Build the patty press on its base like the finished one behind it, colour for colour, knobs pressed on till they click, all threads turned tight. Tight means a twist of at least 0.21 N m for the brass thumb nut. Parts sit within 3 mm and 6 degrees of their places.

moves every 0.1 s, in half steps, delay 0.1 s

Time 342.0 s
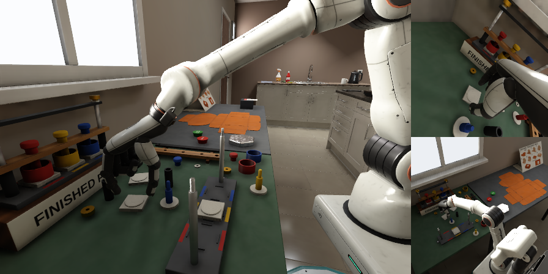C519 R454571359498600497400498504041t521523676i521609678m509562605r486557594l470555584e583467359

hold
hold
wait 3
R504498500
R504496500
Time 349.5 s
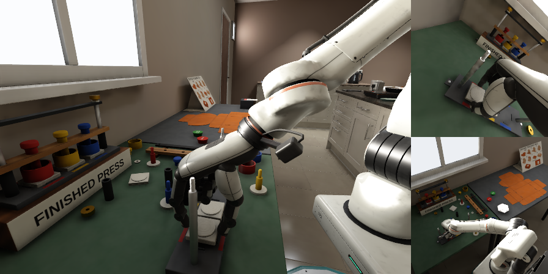C519 R498571329496600497403497525033t521528676i521603678m509563594r485559584l469557576e621460358

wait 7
R502500500
R502504500498502500500
R500506500
R500508502498502498500
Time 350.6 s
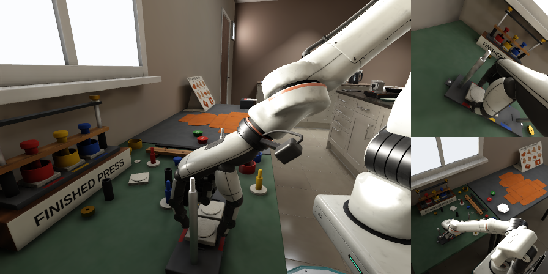C519 R498571329496600497403497525033t521528676i521603678m509563594r485559584l469557576e620460358

R500508502
R500506502500500500500
hold
R502500500
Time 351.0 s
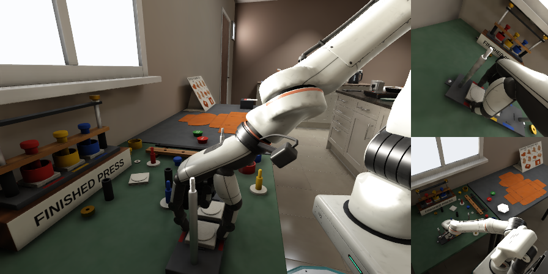C519 R498574329497600496403498526033t521528676i521603678m509563594r485559584l469557576e619460357

hold
R500500502
hold
hold
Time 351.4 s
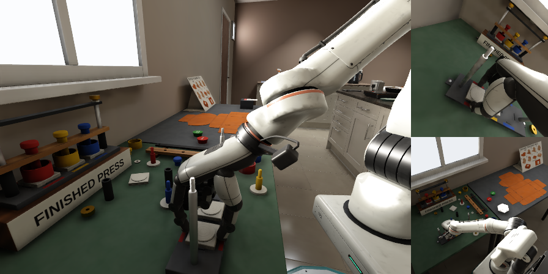C519 R498574329497600496403498526033t521528676i521603678m509563594r485559584l469557576e619460357

Rt500504500i501497500
Rt500501500i500499500
Rt500499500i500501500
Rt500498500i500501500
Rt500498500i500502500
Rt500497500i500502500
Rt500496500i500503500
hold
